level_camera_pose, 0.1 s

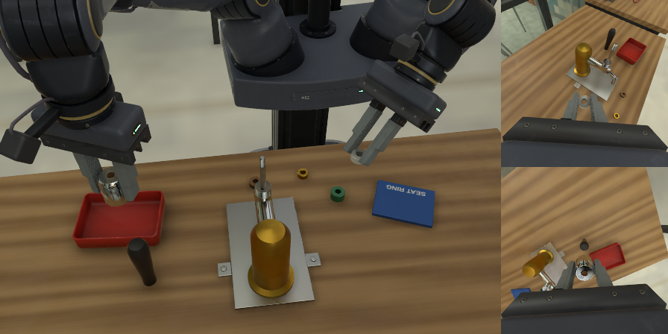R -183 431 379, 0 100 0, -95 0 31, 35. L 142 491 486, -56 72 -41, -59 -1 81, 21. Camera 658, -3 73 68, 100 4 0
R454608345500600500405500531035 L535623371444572459441499581021

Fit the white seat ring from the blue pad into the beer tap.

R454608345500600500405500531025 L523616369442572462444500583015
